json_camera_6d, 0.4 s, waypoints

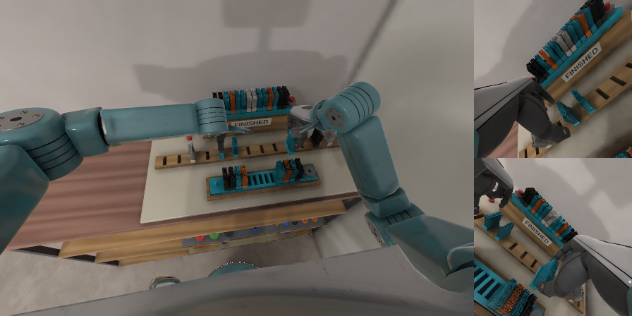R 167 -62 539, 0 57 82, -15 -81 56, 29, tips 16 15 124, 16 75 125, 6 45 63. L -57 -58 602, 0 57 82, 15 81 -57, 39, tips 15 -9 124, 15 -84 125, 6 -43 74. Base. Camera 1370, 0 -57 -82
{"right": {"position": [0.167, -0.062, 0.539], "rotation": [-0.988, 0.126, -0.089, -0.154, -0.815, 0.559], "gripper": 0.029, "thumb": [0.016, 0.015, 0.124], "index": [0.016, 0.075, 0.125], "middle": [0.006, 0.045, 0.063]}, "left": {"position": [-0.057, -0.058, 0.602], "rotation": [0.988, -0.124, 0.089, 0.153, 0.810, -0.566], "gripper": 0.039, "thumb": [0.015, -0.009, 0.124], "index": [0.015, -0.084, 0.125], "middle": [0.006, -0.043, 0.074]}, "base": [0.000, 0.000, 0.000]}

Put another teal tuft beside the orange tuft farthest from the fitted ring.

{"right": {"position": [0.122, -0.011, 0.523], "rotation": [-0.989, 0.121, -0.085, -0.148, -0.814, 0.562], "gripper": 0.014, "thumb": [0.017, 0.031, 0.121], "index": [0.017, 0.059, 0.122], "middle": [0.006, 0.045, 0.063]}, "left": {"position": [-0.059, -0.066, 0.622], "rotation": [0.988, -0.125, 0.087, 0.153, 0.812, -0.563], "gripper": 0.038, "thumb": [0.016, -0.010, 0.124], "index": [0.015, -0.084, 0.125], "middle": [0.006, -0.043, 0.074]}, "base": [0.000, 0.000, 0.000]}
